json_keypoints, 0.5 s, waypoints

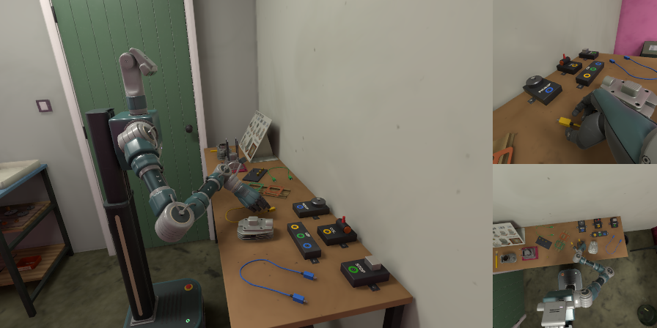R 523 -195 36, 64 21 -74, 31 -95 0, 13, tips 15 27 124, 15 67 125, 6 43 74, -10 40 65, -22 39 59. Base. Camera 292 -1148 581, 15 93 -35, 98 -18 -5
{"arm": {"points": [446.1, -221.0, 124.4, 518.1, -179.6, 36.1, 528.5, -211.3, 36.1], "thumb": [15.2, 27.0, 123.8], "index": [15.5, 67.4, 124.7], "middle": [6.2, 43.3, 73.6], "ring": [-9.7, 40.1, 65.2], "little": [-21.5, 39.2, 58.7]}, "base": [0.0, 0.0, 0.000]}

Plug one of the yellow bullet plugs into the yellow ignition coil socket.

{"arm": {"points": [456.0, -222.0, 118.2, 528.4, -181.8, 29.9, 538.2, -212.2, 29.8], "thumb": [15.2, 27.5, 123.9], "index": [15.5, 66.4, 124.9], "middle": [6.2, 43.4, 74.5], "ring": [-9.7, 40.1, 65.8], "little": [-21.1, 38.8, 59.0]}, "base": [-0.1, -0.2, 0.000]}
